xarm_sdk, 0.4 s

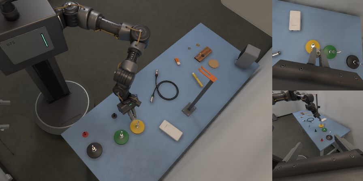R 408 -209 372, 31 85 -43, 95 -27 15, 110. L 636 306 154, 52 6 -85, 11 -99 0, 11. Camera 936 26 1252, -35 31 -89, 54 84 8
right.set_servo_cartesian([407.6, -208.8, 372.4, 161.1, -63.1, 91.0])
right.set_gripper_position(850)
left.set_servo_cartesian([636.2, 305.8, 154.4, -179.9, -31.8, 6.5])
left.set_gripper_position(88)

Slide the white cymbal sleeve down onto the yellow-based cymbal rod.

right.set_servo_cartesian([407.7, -208.9, 372.3, 161.1, -63.1, 91.0])
left.set_servo_cartesian([651.8, 317.8, 154.3, -179.9, -31.8, 6.5])
left.set_gripper_position(51)
